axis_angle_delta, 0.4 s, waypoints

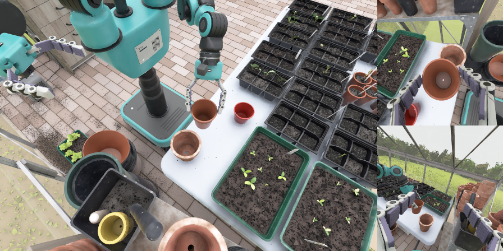R 357 -423 1214, 91 40 -13, 41 -91 3, 116. L 564 -189 968, 29 -51 -81, -86 -50 0, 94. Camera 741 -488 1493, -30 36 -88, 79 61 -2

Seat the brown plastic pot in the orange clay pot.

right position: 0.1 -0.1 0.0; rotation: -0.79 0.58 -0.18 0.1
left position: -0.1 -11.0 0.5; rotation: -0.14 -0.21 -0.97 2.1; gripper: 9.2
